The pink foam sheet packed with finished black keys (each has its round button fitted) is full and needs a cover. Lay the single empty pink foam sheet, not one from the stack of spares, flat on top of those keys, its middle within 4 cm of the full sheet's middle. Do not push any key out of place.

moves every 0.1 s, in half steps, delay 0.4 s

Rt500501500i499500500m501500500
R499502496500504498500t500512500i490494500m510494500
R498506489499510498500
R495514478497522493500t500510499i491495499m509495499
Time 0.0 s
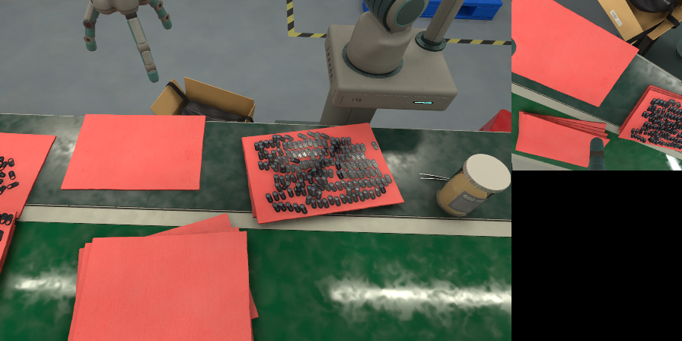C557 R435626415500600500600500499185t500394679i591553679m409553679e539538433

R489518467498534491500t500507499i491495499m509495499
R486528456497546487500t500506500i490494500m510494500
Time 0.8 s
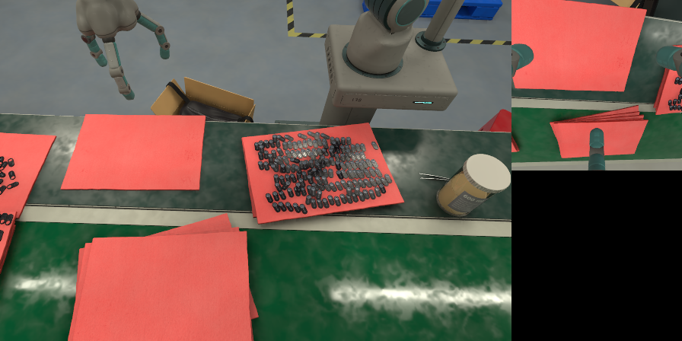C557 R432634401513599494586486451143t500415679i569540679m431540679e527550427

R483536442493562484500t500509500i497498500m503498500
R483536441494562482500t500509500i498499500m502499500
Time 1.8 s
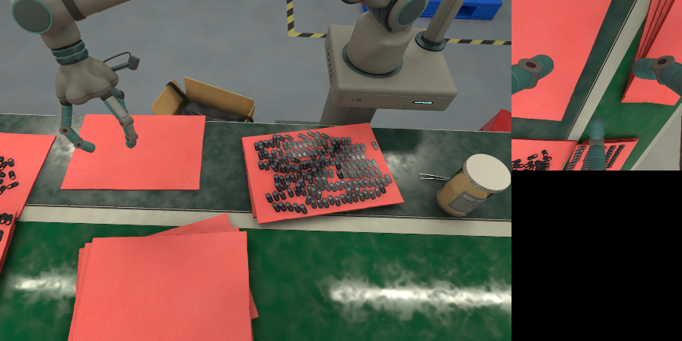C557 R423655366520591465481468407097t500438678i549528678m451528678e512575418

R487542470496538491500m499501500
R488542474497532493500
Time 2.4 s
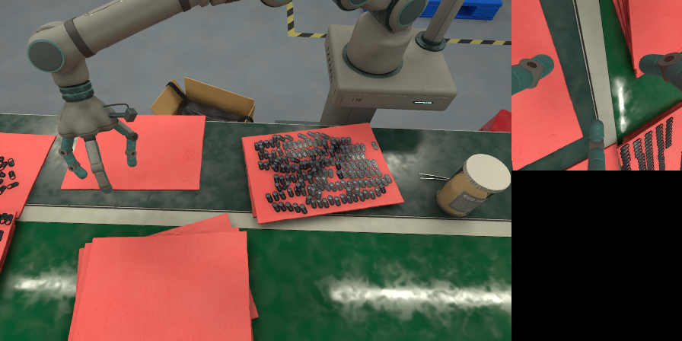C557 R418668353511588454434472430109t500435679i556532679m444532679e510581415

R491534488497520495500
R494518492498512500500
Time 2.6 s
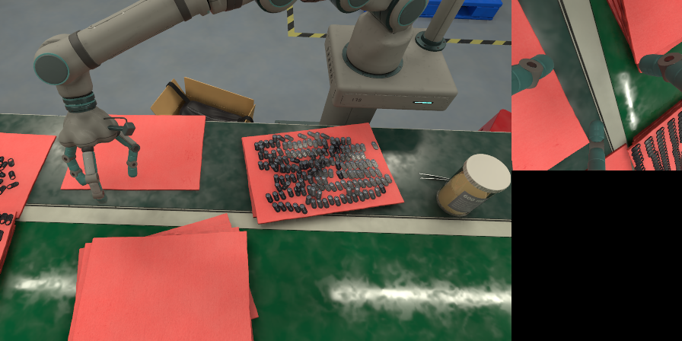C557 R417673350508588452425473439110t500435679i556532679m444532679e510583414

R497506495
R498498500500500500500
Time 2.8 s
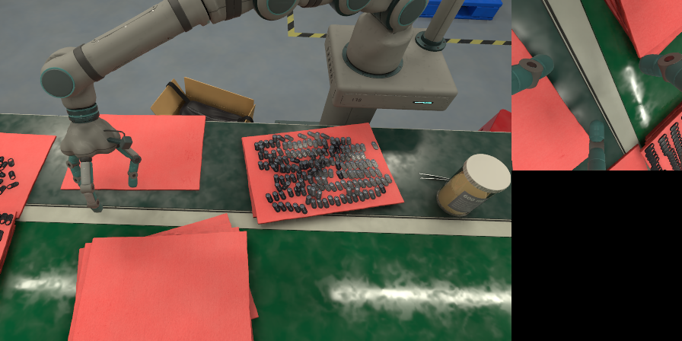C557 R415679348505587451418476448110t500435679i556532679m444532679e509586413

R500498500
hold
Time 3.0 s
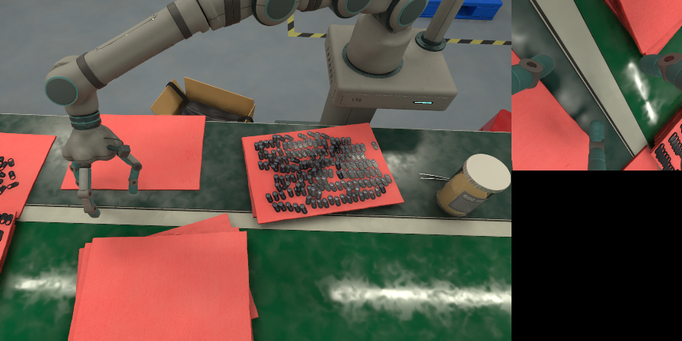C557 R414683346502587450414476455110t500435679i556532679m444532679e509589412

R502502500
R501506502
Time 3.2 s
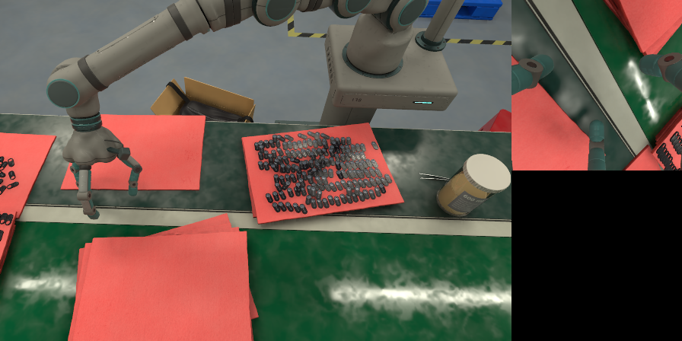C557 R414683346502587450414476455110t500435679i556532679m444532679e509589412

R499510504
R499510504
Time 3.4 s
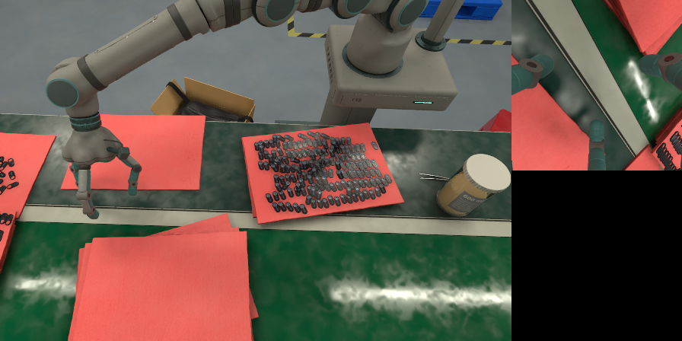C557 R414683346502587450414476455110t500435679i556532679m444532679e509589412

R500510502
R500510500
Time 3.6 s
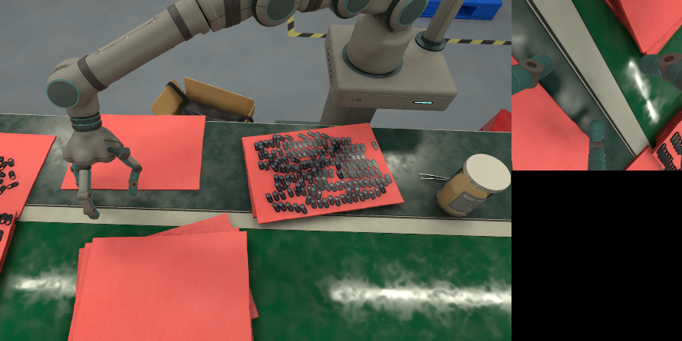C557 R414683346502587450414476455110t500435679i556532679m444532679e509589412

R500510500
R500508500
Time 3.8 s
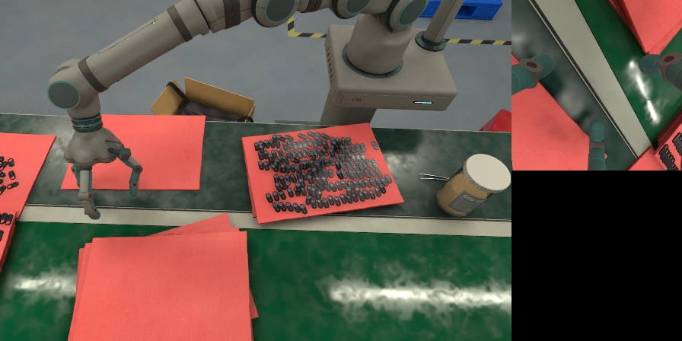C557 R414684347503587450414476455110t500435679i556532679m444532679e509590412

R500510500
R500510500
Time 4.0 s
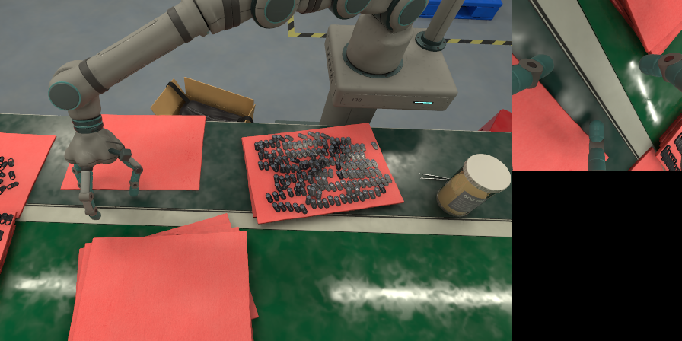C557 R414686347503587450414476455110t500435679i556532679m444532679e508591412

R502512500
R502500500
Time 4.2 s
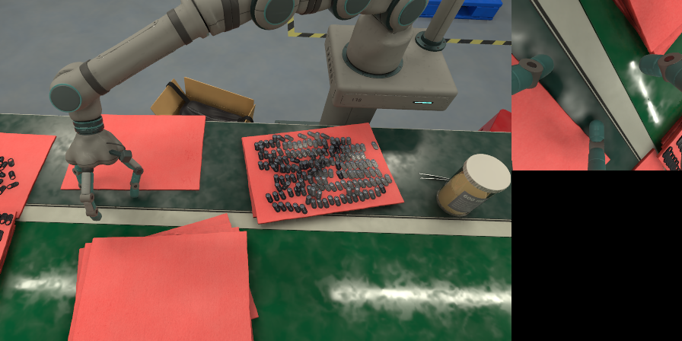C557 R414687347503587450414476455110t500435679i556532679m444532679e508591412

hold
Rm498501501
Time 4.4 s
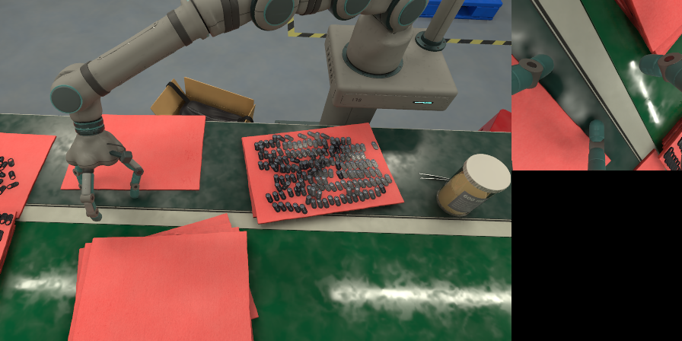C557 R414687347502587450414476455109t500435679i556532679m445532678e508592412

R500500500m498501500
hold
hold
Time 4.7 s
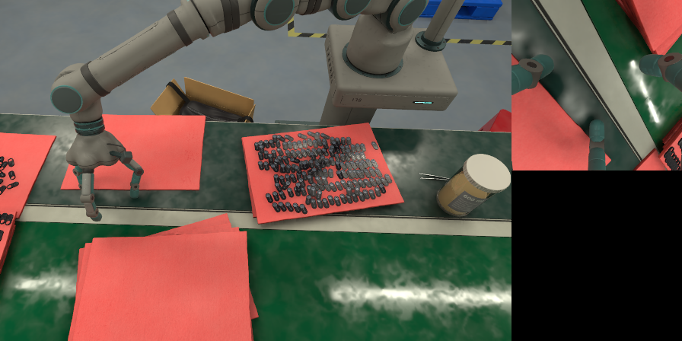C557 R414687347502587450414476455109t500435679i556532679m445532679e508591412

R500504510
R499506520500502500500
R493504531500508500500m497500501
R485504538500514500500
R483504535500514500500m496499501
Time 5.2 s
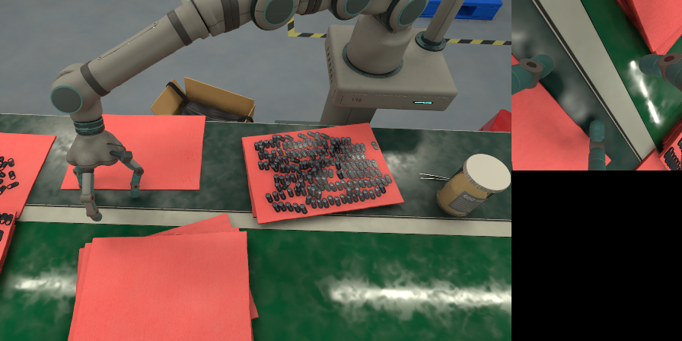C557 R414687347502587450414476455109t500435679i556532679m445532679e508591412

R487504528500510498500
R494506517m495499500
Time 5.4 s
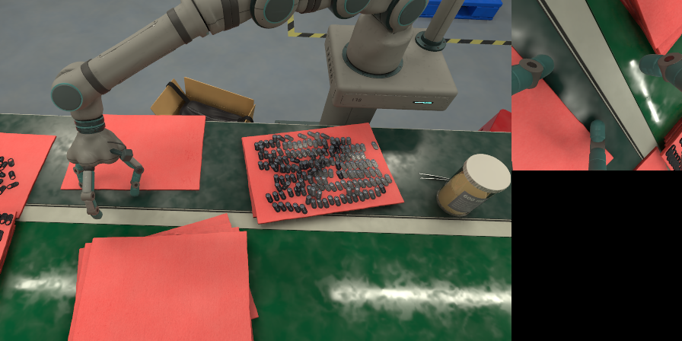C557 R413687350501587450413476456109t500436679i556532679m445533679e508589414

R499506506500502500500m494499500
hold
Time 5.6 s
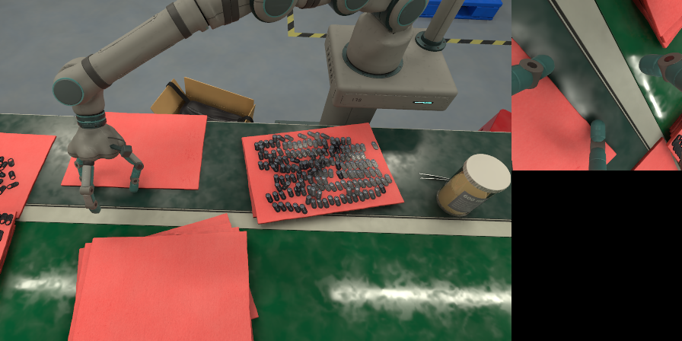C557 R411687354498586450411476461109t500436679i556532679m446533679e508587416

Rm494499500
R502504500t500506500i495497500m502496500
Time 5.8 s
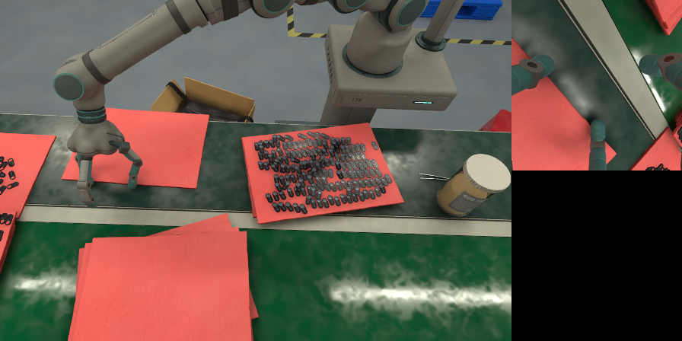C557 R410687356497587450410476464108t500436679i556532679m446533679e508587416

R502494500t500512500i490494500m509493500
R502480500496500499500t500512500i489494500m510493500
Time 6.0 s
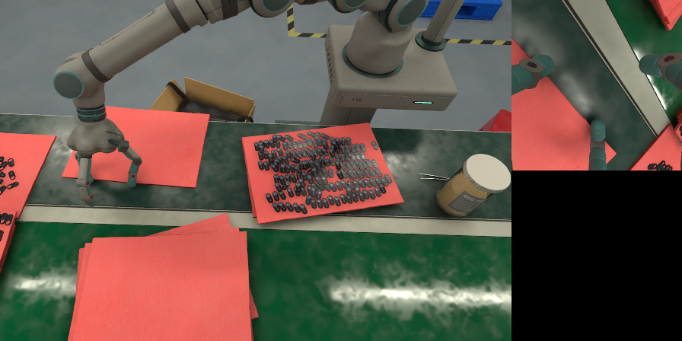C557 R410687356497586450410476464109t500435679i556532679m446533679e508587416

R499458504494500501500t500512500i489494500m511494500
R501448515492500500500t500512500i489494500m511494500
R504460536487500501500t500513500i489494500m511494500
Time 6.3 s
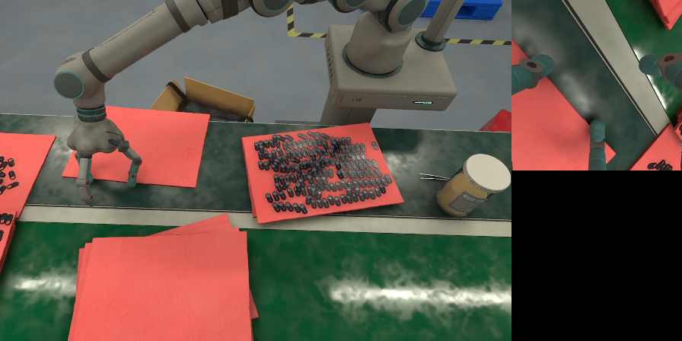C557 R410687356497587450410476464105t500438679i554531679m446532679e508587416

R504480561481500502500t500513500i489494500m511494500
R505494583477500501500t500512500i489494500m511494500
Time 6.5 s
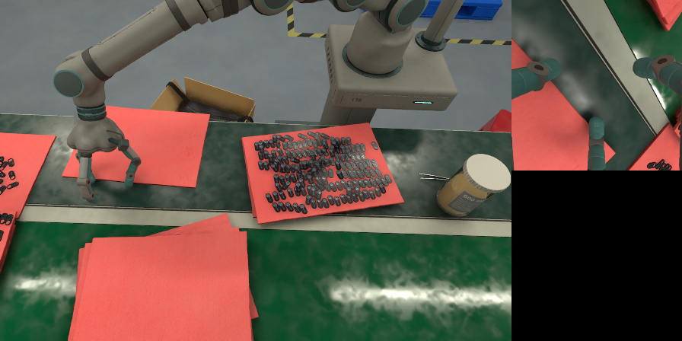C557 R410684357497586449410475465087t500447679i546527679m453527679e508584418

R508502598475498500500t500505498i494497498m506497498
R509504603475498502500t500513495i484491493m516491493
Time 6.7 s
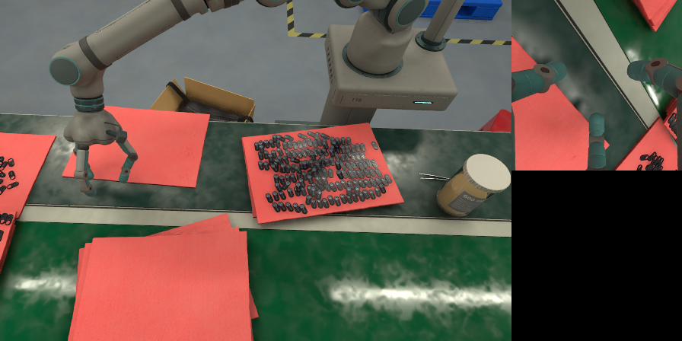C557 R410678359496584445410474465073t500455679i540523679m460523679e509579421

R509504603475500502500t500502499i497498499m503498499
R509504603473500502500t500508498i490494497m510494497
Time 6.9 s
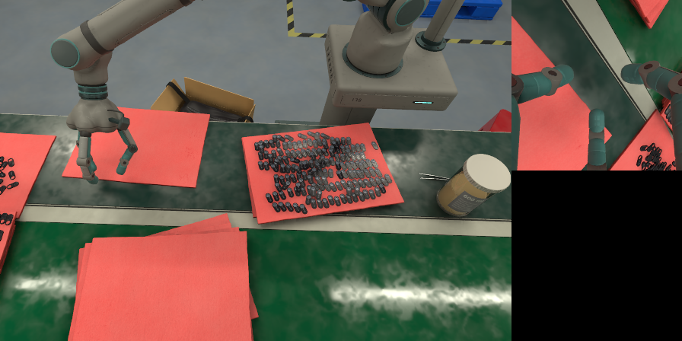C557 R411677366495579439410470468057t500463679i534519679m466520679e509576427

R509506603473498502500t500496503i505502504m496502504
R509506603475498502500t500503500i496498499m504498499
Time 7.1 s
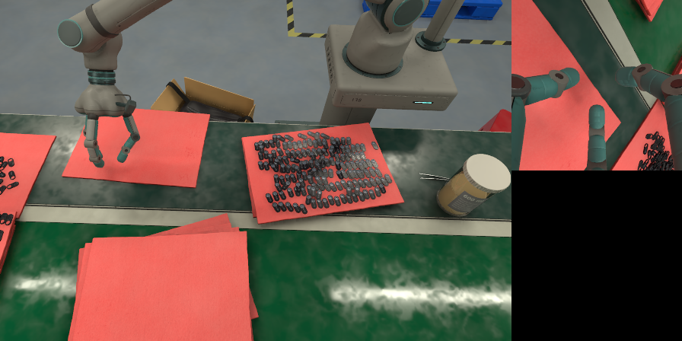C557 R412677377495573432410467470047t500467678i529517678m471517678e508575435

R509506603475500500500t500496502i506503503m495503503
R507504602473500500500
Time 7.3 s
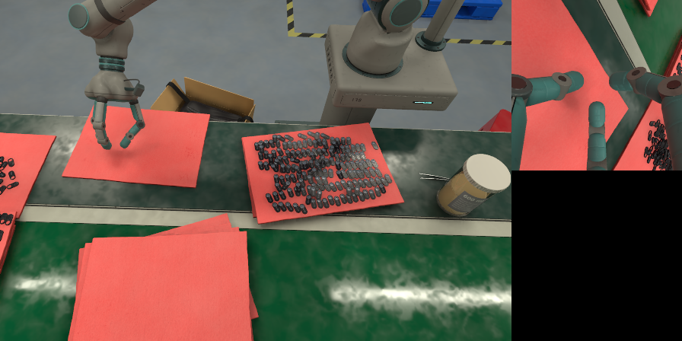C557 R412677389494566425411463474035t500472676i523513676m477514676e506576444

R507506602473498502500
R508512598473498502500t500498501i502501501
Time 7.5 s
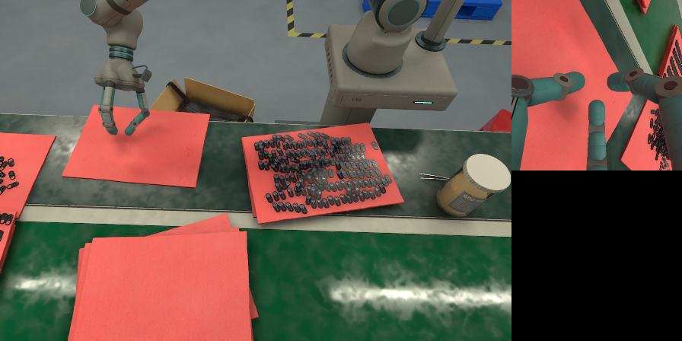C557 R413677397494560420411460477031t500474676i521512676m479512676e506577448

R507518592475500502500
R506534571475500502500
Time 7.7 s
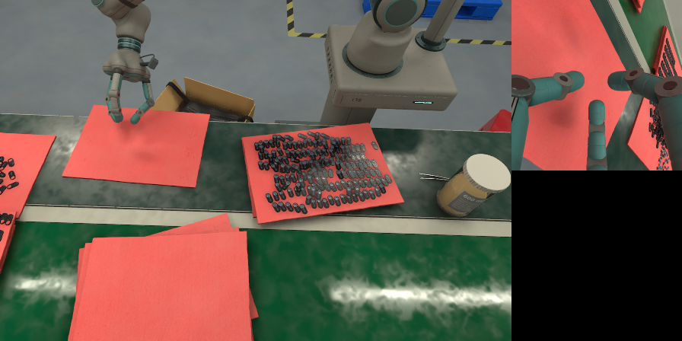C557 R414678411493550414411457482035t500472678i523513677m477514677e504583459

R505550547475500502500
R504564519477500503500
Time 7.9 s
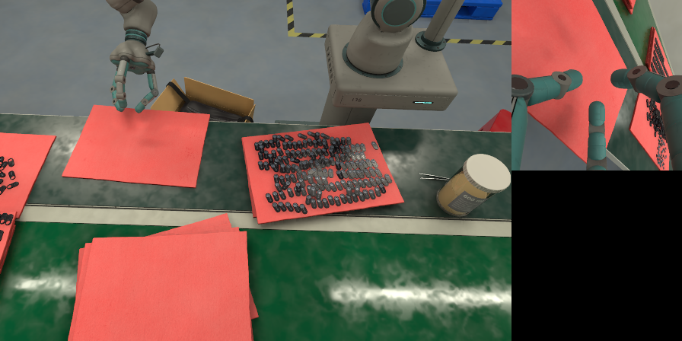C557 R415678422494541409412455486041t500470678i526515679m474515679e503591467

R500566502481500502500
R499554496487500501500
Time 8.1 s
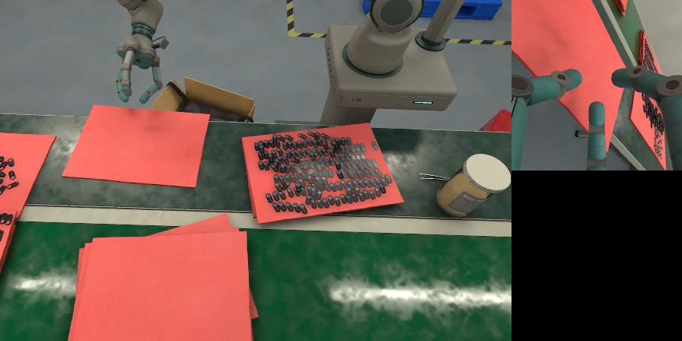C557 R416680432493532405412453490042t500469679i527515679m474515679e502600473

R499532494492502500500
R499514496496502501500
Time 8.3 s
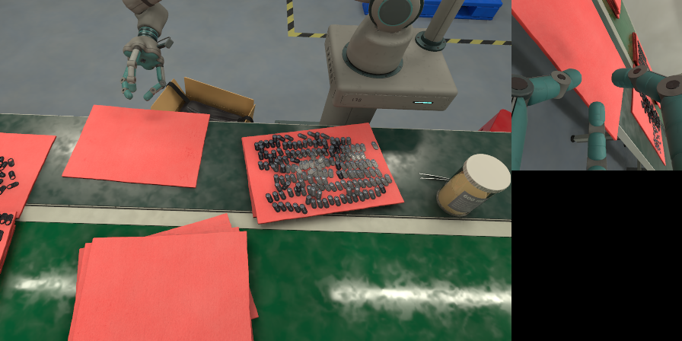C557 R416686436494523403413451494042t500469679i527515679m474515679e502612476

hold
hold
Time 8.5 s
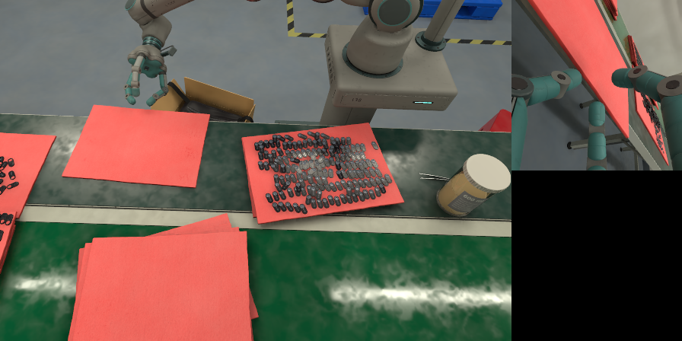C557 R416693436494517402413451497042t500469679i527515679m474515679e502623476

hold
R499500494t500505500i495498500m504497500
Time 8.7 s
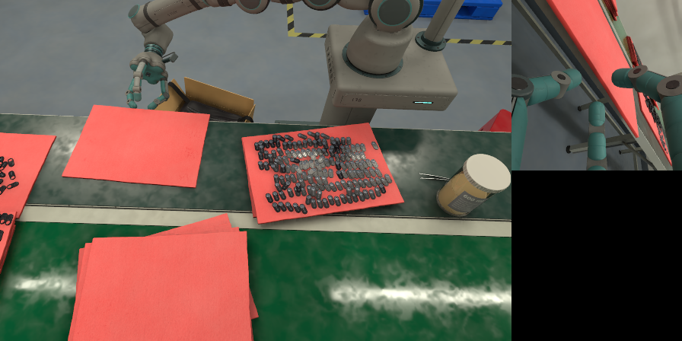C557 R416696435494514401413451499042t500469679i527515679m474515679e503626476

R499500485
R498500473t500506500i495497500m504497500
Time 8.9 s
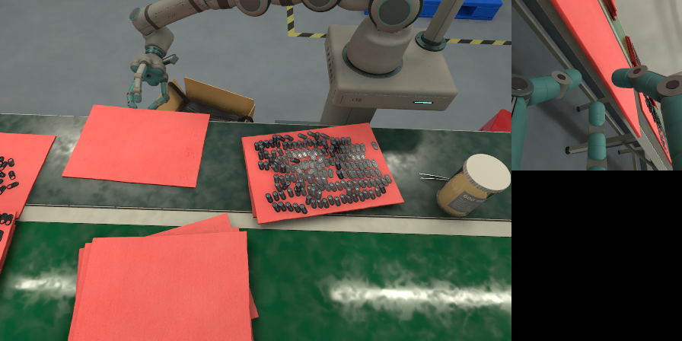C557 R416696435493514401413450499042t500469679i527515679m474515679e503626476

R497500469t500505500i495497500m505498500
R496500472t500505500i495497500m505498500
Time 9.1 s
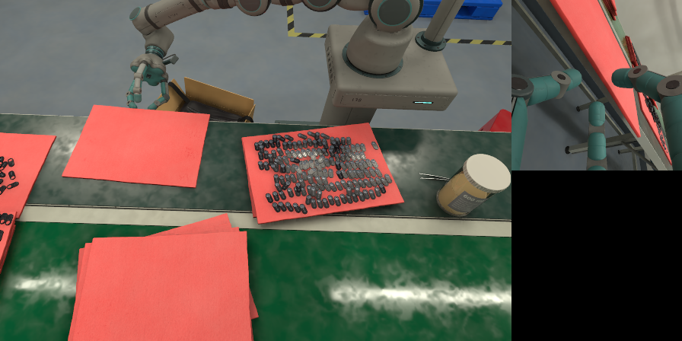C557 R416696435493514401413450499042t500469679i527515679m474515679e502626476

R498498481t500505500i495497500m505498500
R498496489t500505500i495497500m505497500
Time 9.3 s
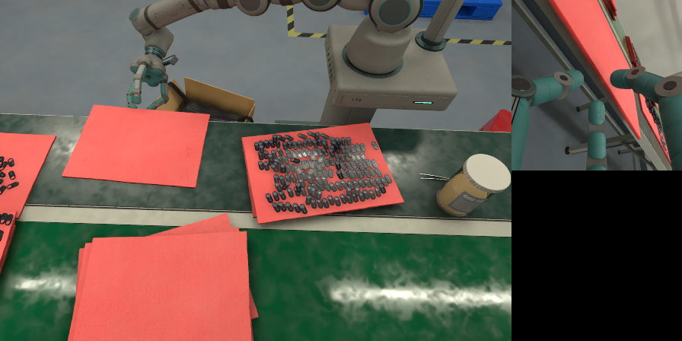C557 R416696433493514401413450499034t500473679i523514679m477513679e502625475

R499494498t500505500i495497500m505497500
R500494500t500505500i495497500m505497500
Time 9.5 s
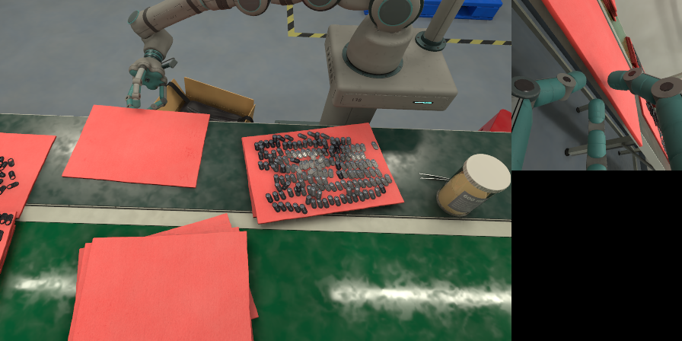C557 R415696429493514401413450499028t500477679i520512679m479512679e502624473

R500494500t500505500i495497500m505497500
R500494500t500506499i498499499m505497499
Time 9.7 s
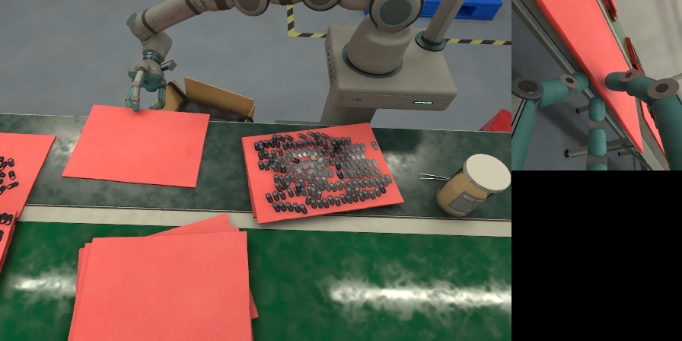C557 R415696428493514401413450499021t500480679i518510679m482511679e501623472

R500494500t500501499m506497499
R500494500m506497499
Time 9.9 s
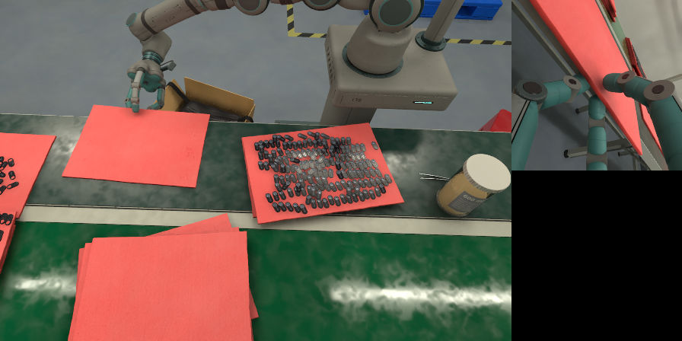C557 R415695427493514401413450499015t500483679i515509680m485509679e501623472

R500492500m506497499
R500484498t500504498i493496496m506497496
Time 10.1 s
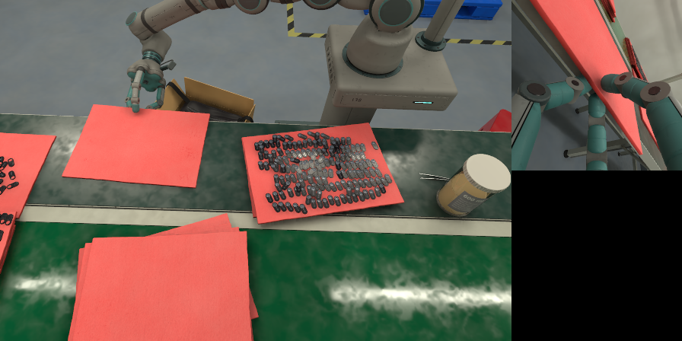C557 R415695427493514401413450499011t500485680i514508680m487508680e501622472

R499470494t500512494i483491490m515492489
R499448487t500519489i474486482m523488481
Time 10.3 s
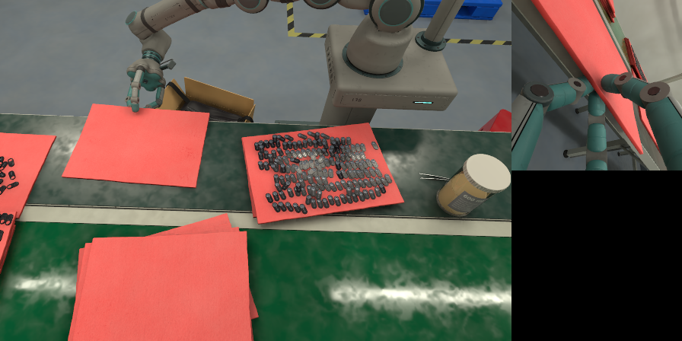C557 R415694427493514401413450499009t500487679i514509680m489506680e501621472

R500428484t500519488i472485479m525487480
R499416477t500518489i473486480
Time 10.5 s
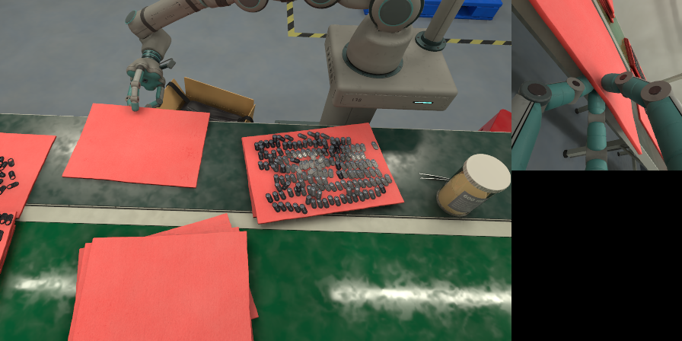C557 R415693427493514401413450499008t500485679i515508680m491505680e501619472

R499412469
R497408462t500517490
